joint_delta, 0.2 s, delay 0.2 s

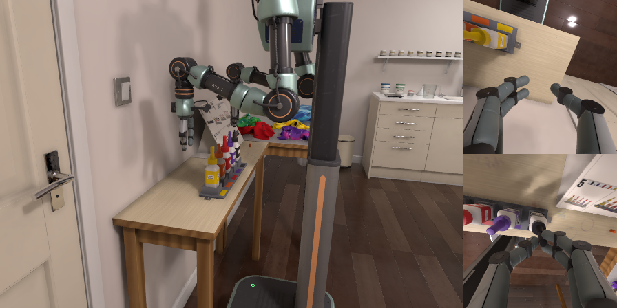R joints -24 -6 130 -11 -103 72, 285 -243 211, 3 -9 -100, 22 -97 10, 3, tips 0 -10 145, 12 11 146, -12 9 147. L joints -13 6 126 6 -112 -74, 328 254 234, 0 0 -100, -22 98 0, 34, tips 0 26 145, 12 -25 146, -12 -25 146. Torso joints 944. Base. Camera -63 1238 513, 23 -93 -28, -97 -24 2

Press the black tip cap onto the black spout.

R497500491501512502497t500505499i500496499m500495498 L500499500499500500501t500501500i500500500m500500500 B500500500
